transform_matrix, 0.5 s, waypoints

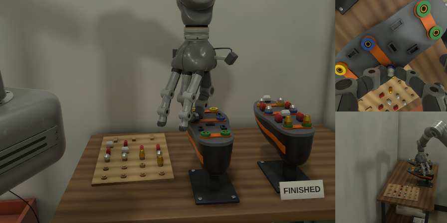R 585 -107 176, -5 1 -100, -97 22 5, 11, tips 0 -19 176, 30 94 176, 0 15 178, -30 95 176. Base. Camera -159 -379 427, 86 40 -30, 41 -91 -3
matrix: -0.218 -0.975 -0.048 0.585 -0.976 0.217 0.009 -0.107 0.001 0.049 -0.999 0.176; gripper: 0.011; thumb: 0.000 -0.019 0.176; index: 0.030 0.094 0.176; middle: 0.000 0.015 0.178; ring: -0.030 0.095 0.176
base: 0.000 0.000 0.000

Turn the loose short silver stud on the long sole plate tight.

matrix: -0.223 -0.974 -0.050 0.585 -0.975 0.223 0.009 -0.107 0.002 0.050 -0.999 0.176; gripper: 0.019; thumb: 0.000 -0.023 0.176; middle: 0.000 0.019 0.178
